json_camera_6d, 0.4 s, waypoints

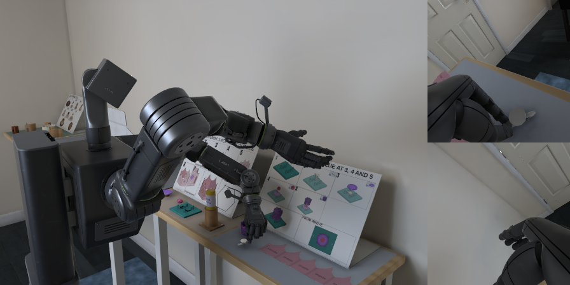R 255 2 924, 84 -3 55, 47 56 -68, 81, tips 13 -10 103, 18 89 104, 3 90 105, -11 90 102, -24 88 86. L 121 326 1245, -12 98 17, -30 -20 93, 0, tips 12 -28 105, 14 -43 105, 5 -37 60, -9 -34 54, -18 -33 48. Base. Camera 662, -2 -97 -26
{"right": {"position": [0.255, 0.002, 0.924], "rotation": [0.285, -0.829, -0.481, 0.469, 0.558, -0.685], "gripper": 0.081, "thumb": [0.013, -0.010, 0.103], "index": [0.018, 0.089, 0.104], "middle": [0.003, 0.090, 0.105], "ring": [-0.011, 0.090, 0.102], "little": [-0.024, 0.088, 0.086]}, "left": {"position": [0.121, 0.326, 1.245], "rotation": [-0.947, -0.061, -0.316, -0.298, -0.201, 0.933], "gripper": 0.000, "thumb": [0.012, -0.028, 0.105], "index": [0.014, -0.043, 0.105], "middle": [0.005, -0.037, 0.060], "ring": [-0.009, -0.034, 0.054], "little": [-0.018, -0.033, 0.048]}, "base": [0.000, 0.000, 0.000]}

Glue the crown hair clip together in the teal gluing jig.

{"right": {"position": [0.255, 0.002, 0.924], "rotation": [0.285, -0.830, -0.480, 0.469, 0.557, -0.685], "gripper": 0.081, "thumb": [0.013, -0.010, 0.103], "index": [0.018, 0.089, 0.104], "middle": [0.003, 0.090, 0.105], "ring": [-0.011, 0.090, 0.102], "little": [-0.024, 0.088, 0.086]}, "left": {"position": [0.136, 0.275, 1.259], "rotation": [-0.814, 0.055, -0.578, -0.573, 0.086, 0.815], "gripper": 0.000, "thumb": [0.013, -0.032, 0.103], "index": [0.014, -0.042, 0.105], "middle": [0.005, -0.037, 0.060], "ring": [-0.009, -0.034, 0.054], "little": [-0.017, -0.033, 0.048]}, "base": [0.000, 0.000, 0.000]}
